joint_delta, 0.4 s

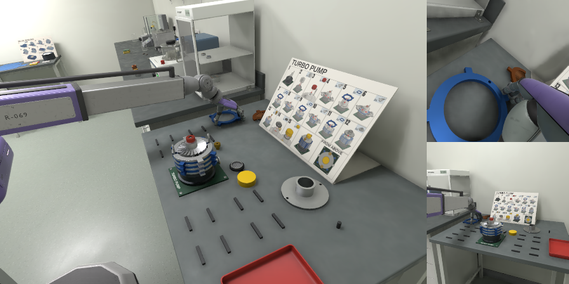R joints -3 81 310 -13 -48 22, 936 30 11, -3 1 -100, 97 -24 -3, 93, tips 15 -13 120, 21 108 117, 4 112 120, -12 109 117, -28 104 96. Torso joints 689. Base. Camera 401 -760 516, 41 73 -54, 83 -54 -11

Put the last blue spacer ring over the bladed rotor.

R500500500501498500496t500517503i500489504m500491502r500494502l500496503 B500500500
